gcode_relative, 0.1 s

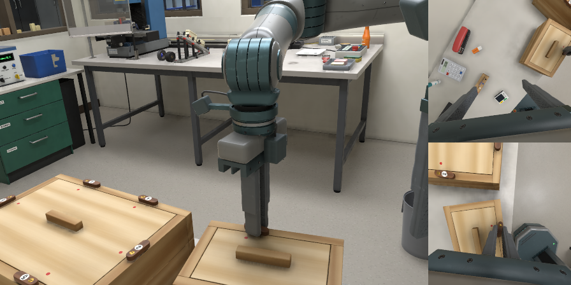R 712 8 115, 0 0 -100, -77 -63 0, 14. L 644 330 262, 0 0 -100, 0 -100 0, 128. Camera 896 493 473, -23 -90 -38, -96 27 -6

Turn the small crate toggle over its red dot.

T1 G91 G1 X2.0 Y0.7 Z0.0 A0.0 B0.0 C-7.2 S0.4
